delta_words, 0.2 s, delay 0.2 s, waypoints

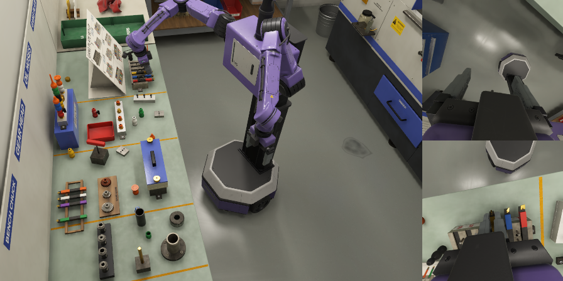R -264 1300 1573, 25 97 6, 24 0 -97, 11. L 246 1105 877, 0 100 0, -55 0 83, 94. Base. Camera 1351, 4 76 64, 100 -6 0

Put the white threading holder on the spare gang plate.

R left 2 up 1 near 1 tipaway 0 open 10 L away 1 B500500500
